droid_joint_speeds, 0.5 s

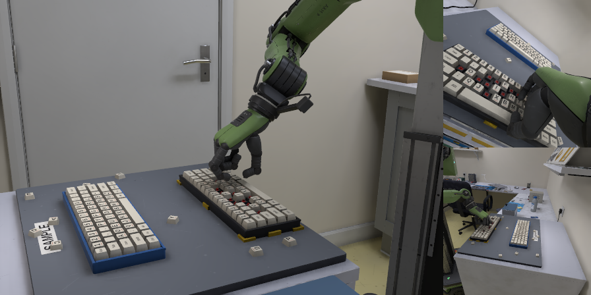R joints -41 50 135 -69 70, 287 -334 46, -1 -3 -100, 88 -48 0, 14, tips 17 27 106, 17 68 108, 6 43 74, -10 40 66. Torso joints 790. Base. Camera 994 187 364, -75 -60 -28, -62 78 1

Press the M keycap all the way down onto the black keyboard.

[0.33, -0.43, 0.03, -0.71, -0.38, 0.86, 0.000, 0.000, 0.000, 0.000, 0.000, 0.000, 0.000, 0.000, 0.000, 0.000, 0.000, 0.000, 0.000, 0.000, 0.000, 0.000]
